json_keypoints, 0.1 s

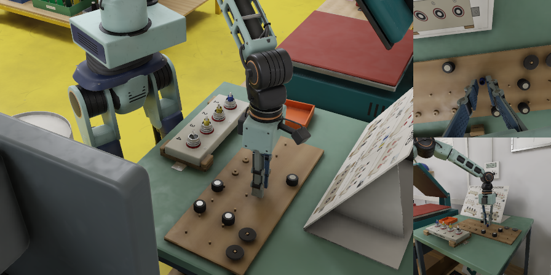R 664 -66 46, 0 0 -100, 47 -88 0, 22. Base. Camera 1208 -640 771, -62 49 -61, 63 78 -1
{"arm": {"points": [663.6, -65.7, 166.3, 654.1, -47.7, 46.2, 673.7, -84.3, 46.4]}, "base": [0.0, 0.0, 0.000]}

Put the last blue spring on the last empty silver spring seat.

{"arm": {"points": [663.7, -65.4, 161.9, 654.3, -47.3, 41.8, 673.9, -84.0, 42.0]}}
